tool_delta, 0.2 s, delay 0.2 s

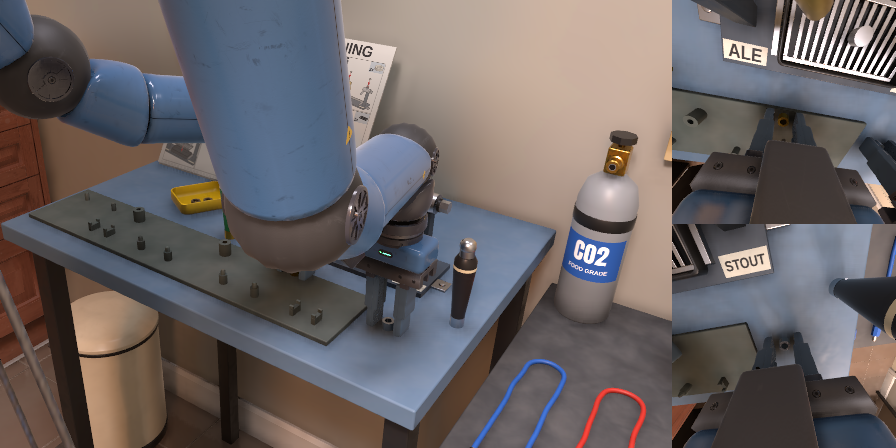R 89 506 718, 0 100 0, 85 0 -53, 28. L -36 497 829, -1 100 0, 85 0 -53, 28. Base. Camera 1360, 2 46 89, 100 -4 0

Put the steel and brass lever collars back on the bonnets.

R500500499500500500472 L500500500499501500472 B500500500
